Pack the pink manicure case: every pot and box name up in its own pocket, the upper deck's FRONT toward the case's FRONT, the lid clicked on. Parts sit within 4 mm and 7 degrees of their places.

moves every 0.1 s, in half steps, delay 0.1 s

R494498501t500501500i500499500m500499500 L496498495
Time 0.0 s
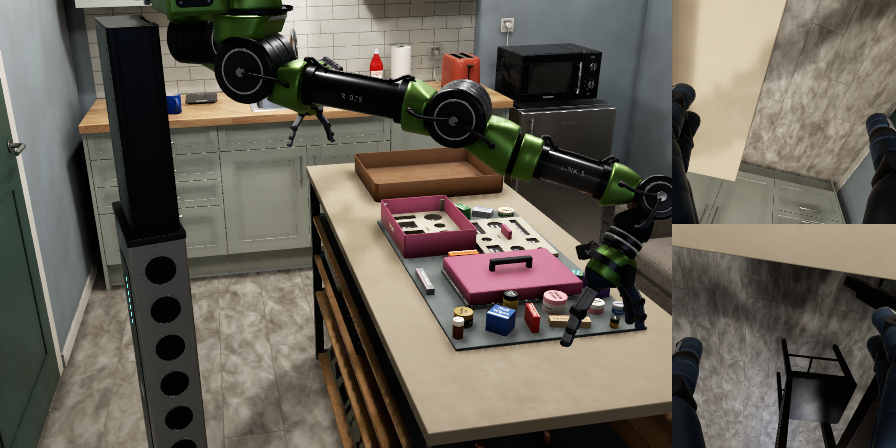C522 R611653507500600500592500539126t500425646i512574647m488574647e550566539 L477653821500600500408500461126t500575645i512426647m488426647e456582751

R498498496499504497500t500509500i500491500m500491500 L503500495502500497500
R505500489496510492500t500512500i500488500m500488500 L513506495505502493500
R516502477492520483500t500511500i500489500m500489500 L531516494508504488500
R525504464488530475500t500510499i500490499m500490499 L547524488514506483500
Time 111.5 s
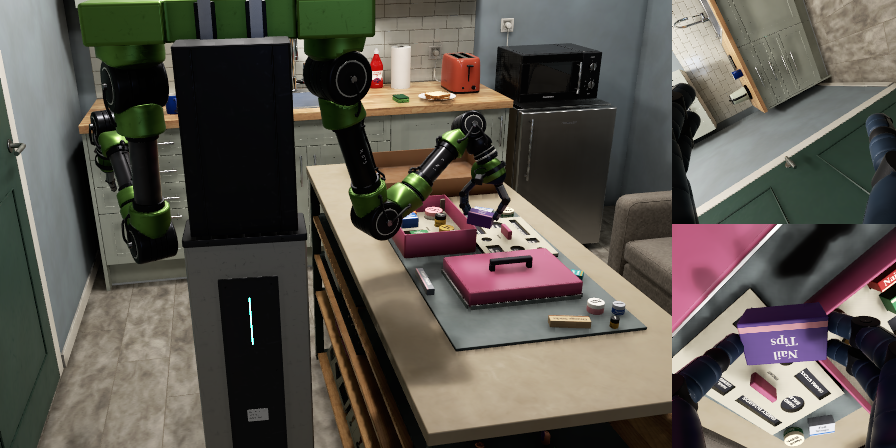C522 R593668688491600503409490540061t500461645i512539646m488539646e523657653 L347643727500545589459581459126t500575645i512426647m488426647e388661631

R384500598503448507500
R383504597503448507500
R386510596502448508500
R392528591502452508500
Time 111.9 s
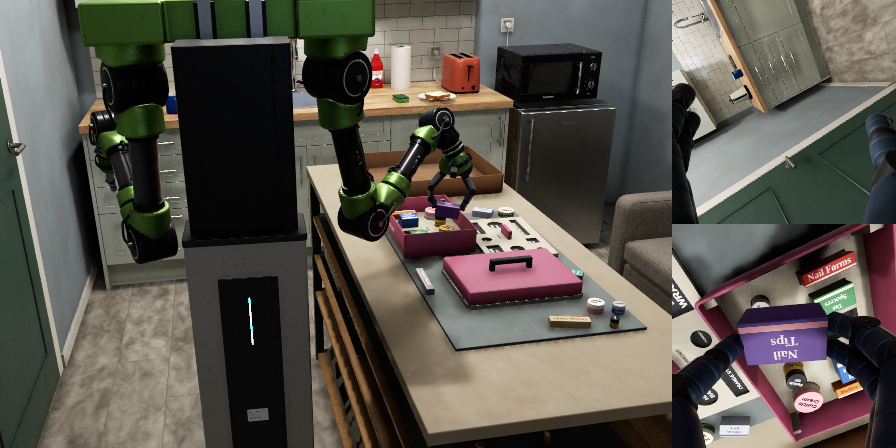C522 R573669705487599501401487510061t500461645i512539646m488539646e515659654 L347643727500545589459581459126t500575645i512426647m488426647e388661630

R404546580500458507500
R428566560501470506500
R452574538502480504500
R475564519
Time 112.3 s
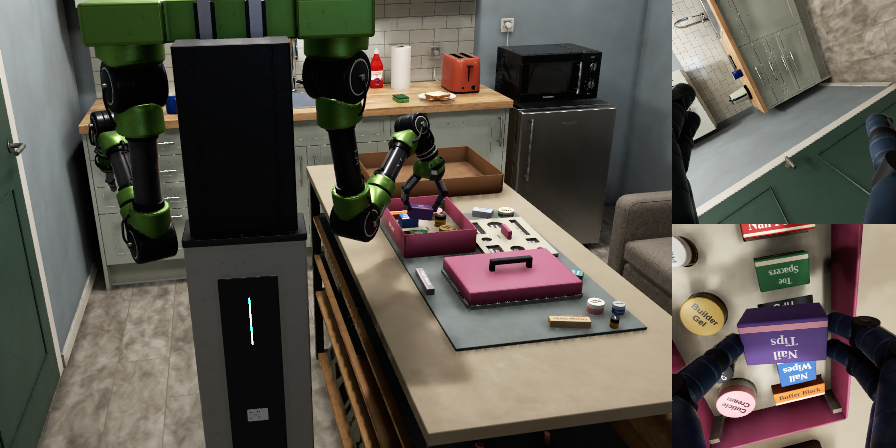C522 R559675717484599497402483488061t500461645i512539646m488539646e510659654 L346643727500545589459581459126t500575645i512426647m488426647e388661630

R490546508502496501500
R497524501
hold
hold
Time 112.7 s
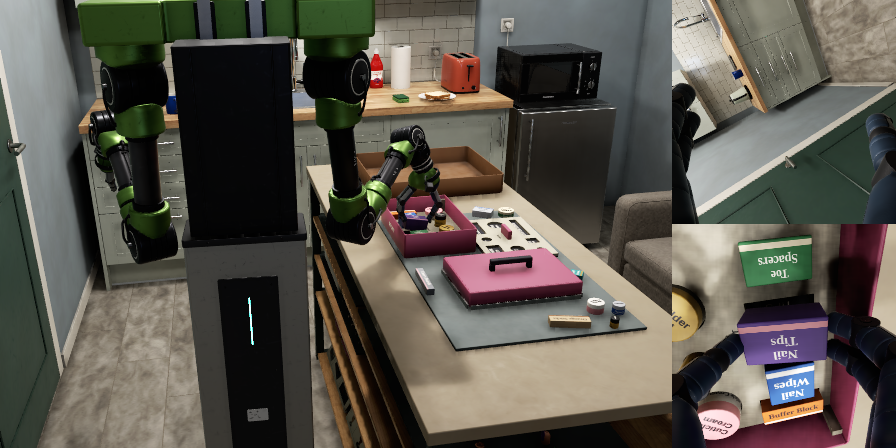C522 R556685720483598497403483484061t500461645i512539646m488539646e507660651 L347643727500545589459582459126t500575645i512426647m488426647e388661630

hold
R501504496501500498500
R501508496
R501514496
R499516497
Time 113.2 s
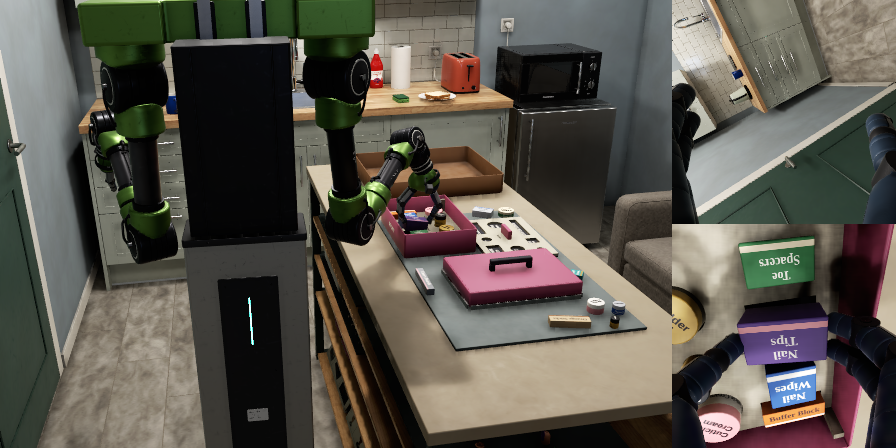C522 R556686720483599497403483484061t500461645i512539646m488539646e507660650 L346643727500545589459582459126t500575645i512426647m488426647e388661630

R498520496
R497522498
hold
hold
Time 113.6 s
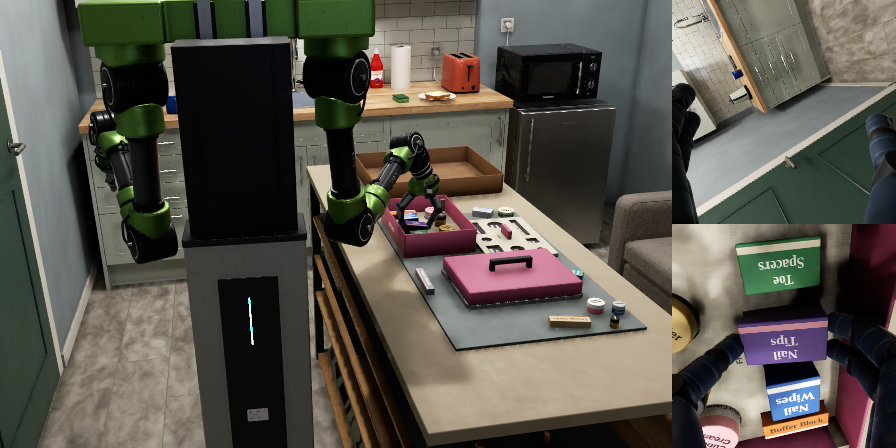C522 R556689719483599497403483484061t500461645i512539646m488539646e506660649 L346643727500545589459582459126t500575645i512426647m488426647e388661630

R499500497
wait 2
Rt500507499i500494500m500494500
Rt500502500i500498500m500498500
Rt500499500i500501500m500501500
Rt500498500i500502500m500502500
Rt500497500i500503500m500503500
Rt500497500i500503500m500503500
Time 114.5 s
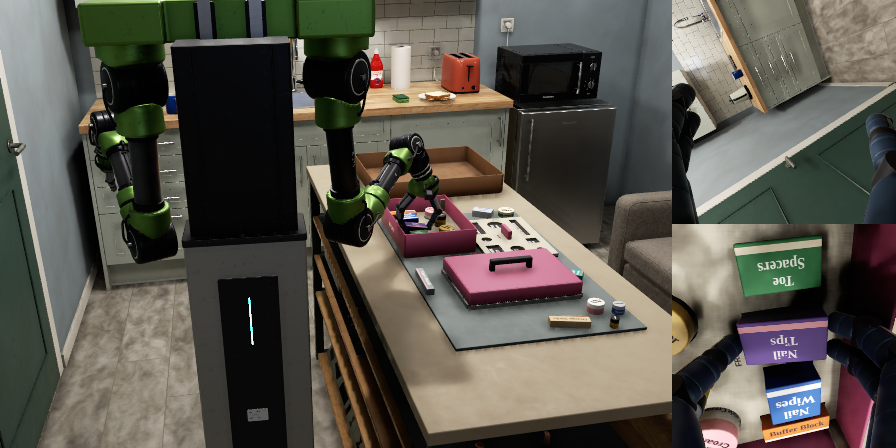C522 R556690719484599497403483484064t500459645i512540647m488540646e506660648 L346643727500545589459582459126t500575645i512426647m488426647e388661630

hold
Rt500498500
R503496499
R514482497501500498500
R532464495502500497500t500505500i500496500m500496500
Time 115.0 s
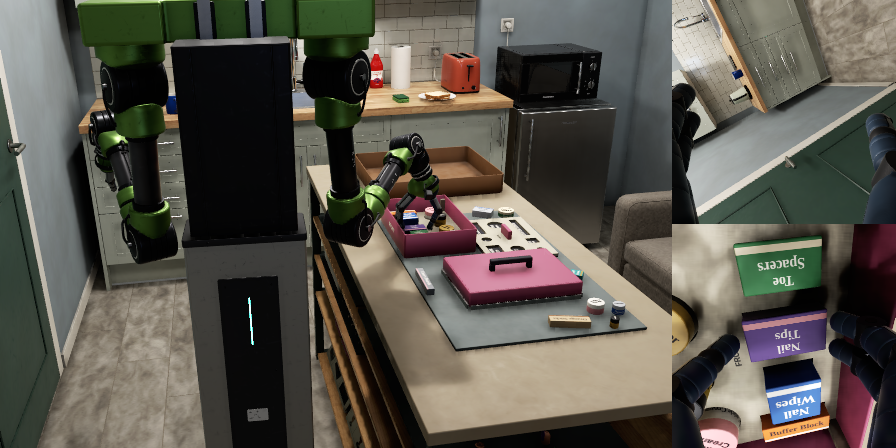C522 R556690719484599497403483484070t500456645i512543647m488543646e506660648 L346643727500545589459582459126t500575645i512426647m488426647e388661630

R562434494502500494500t500512500i500488500m500488500
R592416493502500494500t500512500i500488500m500488500
R619422492501502491500t500512500i500488500m500488500
R636444489501502491500t500512500i500488500m500488500
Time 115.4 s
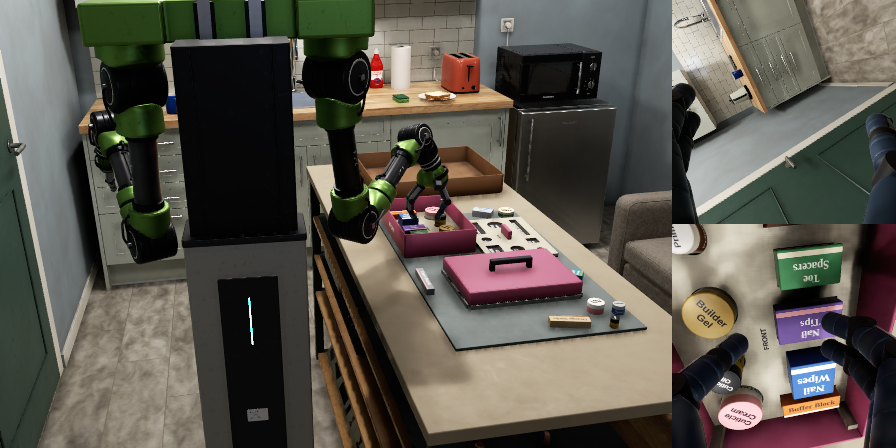C522 R565681719486599498402486484052t500465645i512534647m488534647e510659653 L346643727500545589459582459126t500575645i512426647m488426647e388661630

R643470489501502488500t500508500i500492500m500492500
R649486488501502488500t500504499i500497499m500497499
R646498489501502488500t500503500i500497500m500497500
R646508489501504488500t500502500i500499500m500499500
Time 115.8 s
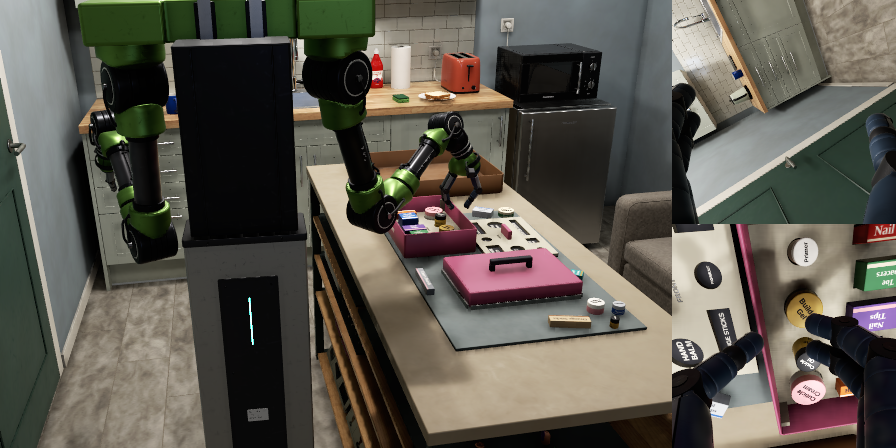C522 R589674717491600499402491485031t500476645i512524646m488524646e522656661 L347643727500545589459582459126t500575645i512426647m488426647e388661630

R636528489502504487500t500504499i500496499m500496499
R622548489502502489500t500500501i500499500m500500501
R591560492501500491500t500503500i500498500m500498500
R559558495502500494500t500500501i500498501m500498501
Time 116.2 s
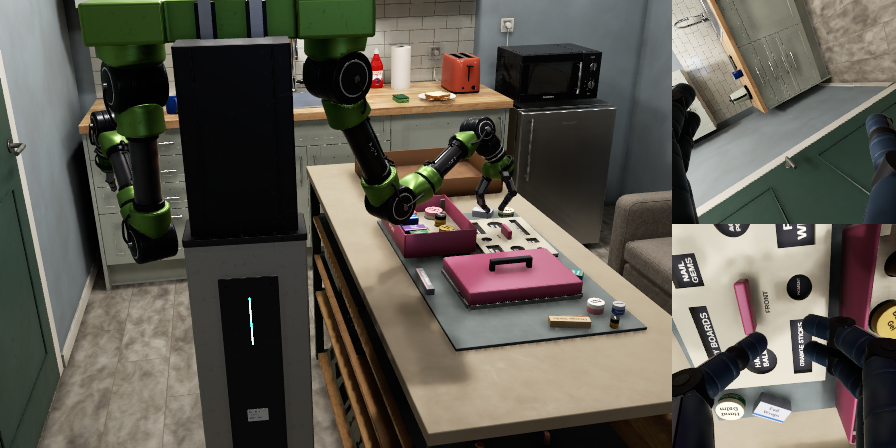C522 R613678716497600499401497486026t500478645i512522646m488522646e533651664 L347643727500545589459581459126t500575645i512426647m488426647e388661630

R527542499t500502499i500499500m500498499
R508524498t500506498i500496499m500495499
Rt500499500i500499500m500499500
Rt500498501
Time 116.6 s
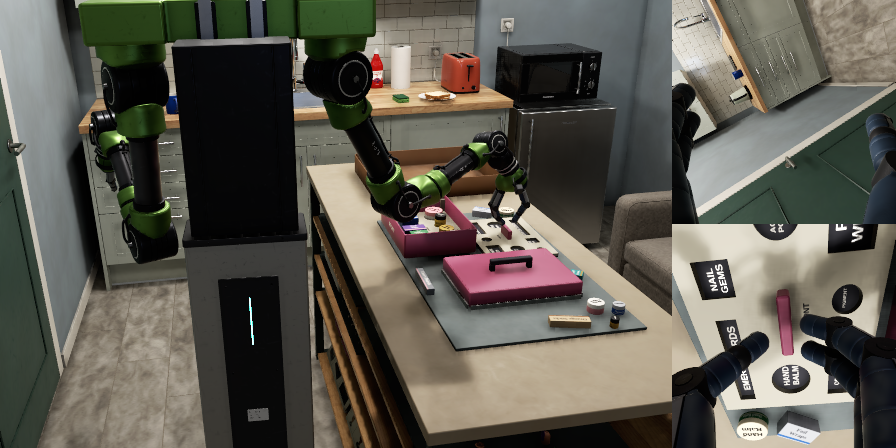C522 R621686715499600500401499486022t500481645i512520646m488520646e536650664 L347643727500545589459581459126t500575645i512426647m488426647e388661630

hold
hold
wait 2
R497496498
hold
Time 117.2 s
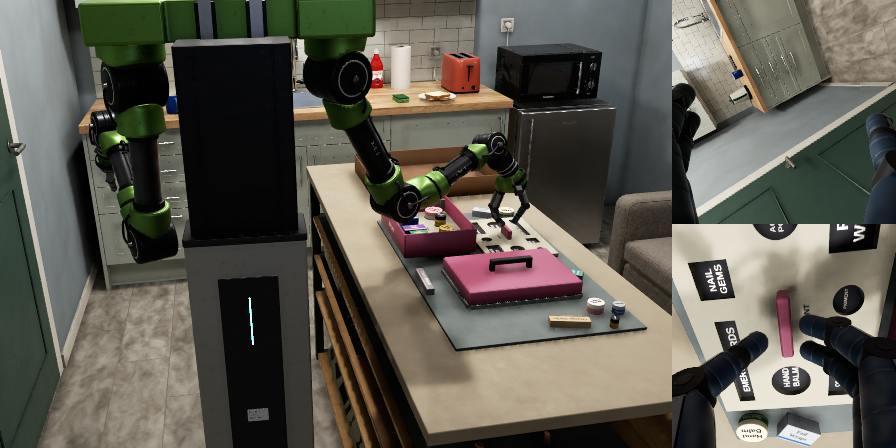C522 R621686715500600500401500486023t500479646i512520646m488519646e536650664 L347643727500545589459581459126t500575645i512426647m488426647e388661630

hold
hold
R497516498
R496532499
R496540499
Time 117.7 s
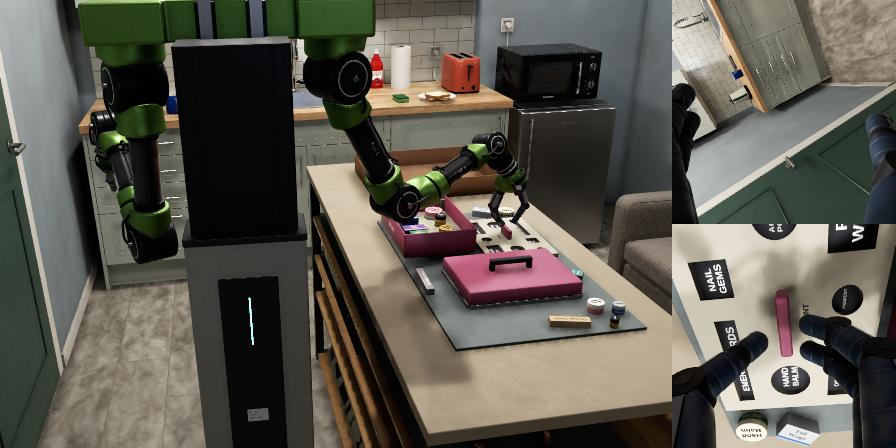C522 R621686715500600500401500486023t500479646i512520647m488519646e535650664 L347643727500545589459581459126t500575645i512426647m488426647e388661630

R498534499
R499520497501502498500
R499510497
hold
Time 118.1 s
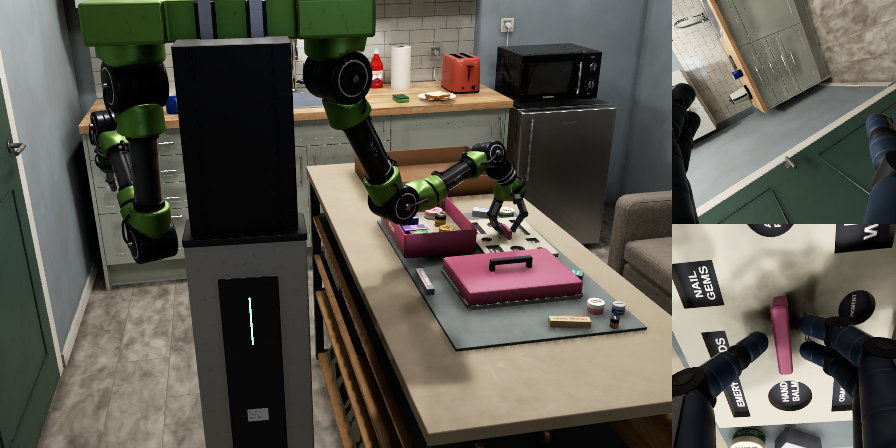C522 R621692715500600500401500486023t500479646i512520647m488519646e534651663 L347643727500545589459581459126t500575645i512426647m488426647e388661630

Rt500504500i500496500m500496500
Rt500505500i500495500m500495500
Rt500505500i500495500
Rt500505500i500495500m500495500
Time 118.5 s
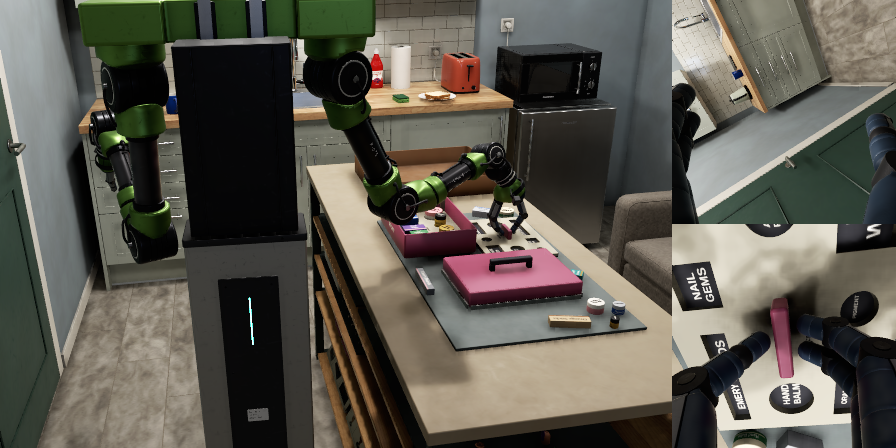C522 R621693715500600500401500487018t500482646i512517647m488517647e534651663 L347643727500545589459581459126t500575645i512426647m488426647e388661630

Rt500505500i500495500m500495500
Rt500505500i500495500m500495500
Rt500501500i500495500m500498500
Rt500505498i500497499m500496499
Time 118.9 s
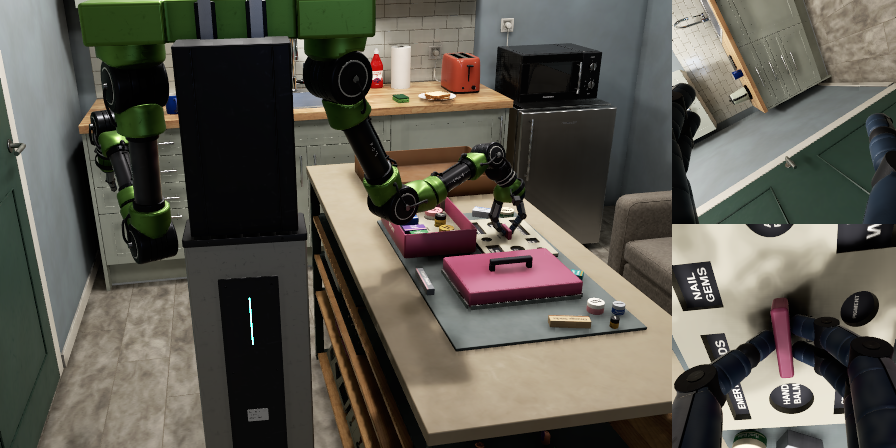C522 R621693715500600500401500487009t500486646i512512647m488512647e534651663 L347643727500545589459581459126t500575645i512426647m488426647e388661630

Rt500513494i500491496m500490496
Rt500521489i500486493m500485493
R498494499t500521489i500485492m500484492
R498480499i500484493
R498458499m500484493
